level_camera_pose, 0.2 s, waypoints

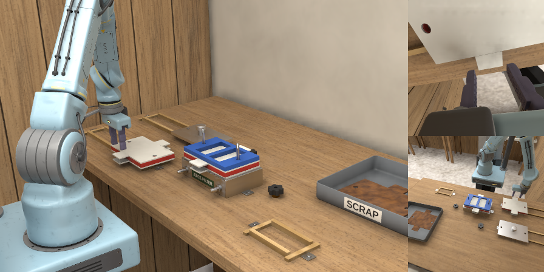R -284 565 1517, 1 100 0, 57 0 -82, 44. Base. Camera 634, -2 35 94, 100 5 0
R429641629501600500557500418044 B500500500

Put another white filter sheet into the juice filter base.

R428642630501600502557501418044
